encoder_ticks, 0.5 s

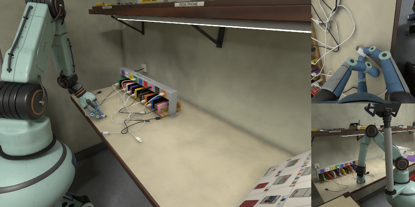R joints -54 32 133 102 -40 164, 292 205 18, 44 -33 -84, -68 49 -55, 22, tips 0 29 103, 13 1 147, -14 2 147. Torso joints 287. Base. Camera 7 -655 536, 55 70 -46, 79 -62 1
1434,2417,3565,3212,1591,3912,22,0,29,103,13,1,147,-14,2,147,287,0,0,2048

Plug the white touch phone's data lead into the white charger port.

1433,2299,3582,3249,1600,3810,7,0,30,103,-3,1,139,3,0,139,287,0,0,2048
